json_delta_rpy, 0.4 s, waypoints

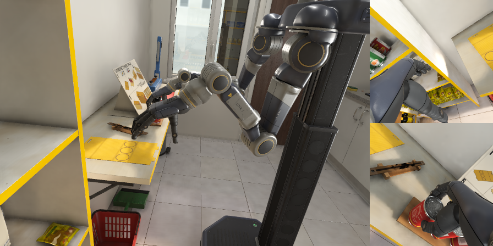R 578 -239 917, 10 3 -99, 98 15 10, 46, tips 16 19 124, 24 79 125, 6 79 125, -10 40 63, -21 39 57. L 475 317 1046, 17 3 -98, -97 -18 -18, 96, tips 15 12 123, 21 -106 124, 4 -106 125, -13 -107 122, -28 -104 102. Camera 369 905 1348, 4 -92 -39, -99 -8 9

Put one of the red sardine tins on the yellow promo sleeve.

{"right": {"position": {"x": 7.5, "y": 37.8, "z": 39.7}, "rotation": {"roll": -0.1, "pitch": 0.0, "yaw": 0.3}, "grip": 0.32, "thumb": {"thumb_x": 1.4, "thumb_y": 25.0, "thumb_z": -6.3}, "index": {"index_x": -1.1, "index_y": -14.0, "index_z": -2.0}, "middle": {"middle_x": 0.2, "middle_y": -13.3, "middle_z": -3.7}, "ring": {"ring_x": 0.1, "ring_y": 0.0, "ring_z": -4.3}, "little": {"little_x": 0.2, "little_y": 0.0, "little_z": -2.8}}, "left": {"position": {"x": 0.4, "y": 0.2, "z": -0.2}}}
